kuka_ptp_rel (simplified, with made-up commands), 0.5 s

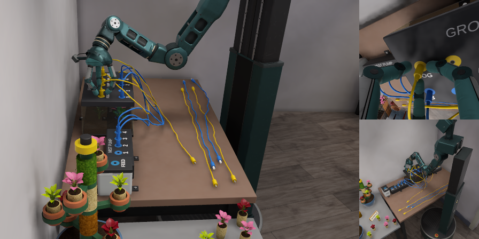R joints 20 24 98 38 -88 156, 537 -51 951, 2 28 -96, -94 -33 -12, 29, tips 0 -23 152, 19 11 152, -19 11 152. Torso joints 722. Base. Camera 954 1228 1529, -46 -77 -45, -88 47 8

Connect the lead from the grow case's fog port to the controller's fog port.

PTP_REL {A1 1.13, A2 1.79, A3 2.22, A4 0.64, A5 -3.73, A6 1.72}
GRIP(58.5)
SET_thumb({thumb_x 0.0, thumb_y -15.3, thumb_z 0.3})
SET_index({index_x 12.3, index_y 7.5, index_z -0.2})
SET_middle({middle_x -12.4, middle_y 7.5, middle_z -0.2})
